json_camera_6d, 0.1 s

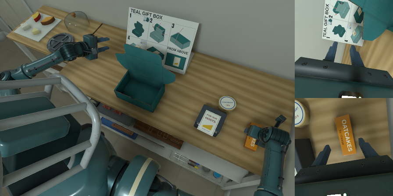R 494 170 823, 25 17 95, 88 38 -29, 80. L -210 -280 932, 63 -39 67, -15 79 59, 36. Base. Camera 1778, -8 -49 -87
{"right": {"position": [0.494, 0.170, 0.823], "rotation": [0.413, -0.909, 0.053, 0.876, 0.381, -0.295], "gripper": 0.080}, "left": {"position": [-0.210, -0.280, 0.932], "rotation": [0.761, 0.473, -0.444, -0.146, 0.792, 0.593], "gripper": 0.036}, "base": [0.000, 0.000, 0.000]}

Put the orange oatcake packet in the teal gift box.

{"right": {"position": [0.498, 0.176, 0.822], "rotation": [0.396, -0.917, 0.050, 0.884, 0.366, -0.290], "gripper": 0.080}, "left": {"position": [-0.209, -0.280, 0.933], "rotation": [0.760, 0.469, -0.451, -0.154, 0.804, 0.575], "gripper": 0.036}, "base": [0.000, 0.000, 0.000]}
